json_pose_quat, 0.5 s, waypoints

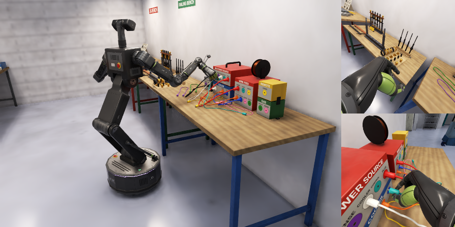R 578 -542 981, 55 -27 -79, -44 -90 -1, 3, tips 17 33 124, 16 59 125, 7 45 63, -10 44 55, -22 42 51. L 461 353 1021, 42 -66 -62, -85 -53 -1, 19, tips 14 -23 124, 15 -70 125, 6 -44 74, -10 -40 66, -21 -39 60. Base. Camera -1209 -1729 1457, 67 66 -34, 69 -72 -5
{"right": {"position": [0.578, -0.542, 0.981], "rotation": [0.071, 0.922, -0.217, 0.313], "gripper": 0.003, "thumb": [0.017, 0.033, 0.124], "index": [0.016, 0.059, 0.125], "middle": [0.007, 0.045, 0.063], "ring": [-0.010, 0.044, 0.055], "little": [-0.022, 0.042, 0.051]}, "left": {"position": [0.461, 0.353, 1.021], "rotation": [0.207, 0.787, -0.437, 0.382], "gripper": 0.019, "thumb": [0.014, -0.023, 0.124], "index": [0.015, -0.070, 0.125], "middle": [0.006, -0.044, 0.074], "ring": [-0.010, -0.040, 0.066], "little": [-0.021, -0.039, 0.060]}, "base": [0.000, 0.000, 0.000]}

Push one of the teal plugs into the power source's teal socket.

{"right": {"position": [0.582, -0.544, 0.982], "rotation": [0.070, 0.922, -0.216, 0.315], "gripper": 0.000, "thumb": [0.018, 0.048, 0.119], "index": [0.018, 0.043, 0.119], "middle": [0.007, 0.046, 0.062], "ring": [-0.010, 0.042, 0.056], "little": [-0.021, 0.042, 0.051]}, "left": {"thumb": [0.015, -0.023, 0.124], "index": [0.015, -0.071, 0.125]}}
